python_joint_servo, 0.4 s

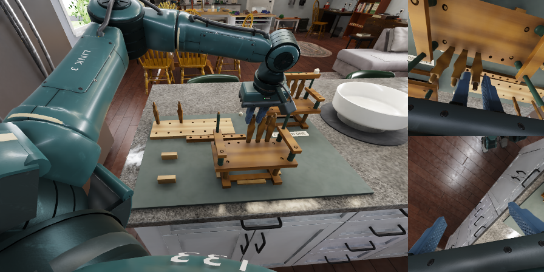R joints 155 63 -117 103 -55 115 -139, 337 -333 407, 0 0 -100, 0 100 0, 110. L joints 114 32 -112 93 95 -82 98, 528 179 201, 20 17 -97, -65 76 0, 21. Torso joints 484. Base. Head 36 41. Camera 98 50 501, 61 44 -65, 59 -81 0
right.servo_j([2.705, 1.095, -2.040, 1.795, -0.957, 2.004, -2.424])
right.gripper.move(0.110)
left.servo_j([1.990, 0.559, -1.957, 1.621, 1.655, -1.440, 1.706])
left.gripper.move(0.021)
torso.move(0.484)
base.move(0.000, 0.000, 0.000)
head.move(0.626, 0.714)

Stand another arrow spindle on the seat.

right.servo_j([2.704, 1.093, -2.041, 1.796, -0.956, 2.003, -2.422])
left.servo_j([2.050, 0.604, -1.957, 1.606, 1.695, -1.477, 1.625])
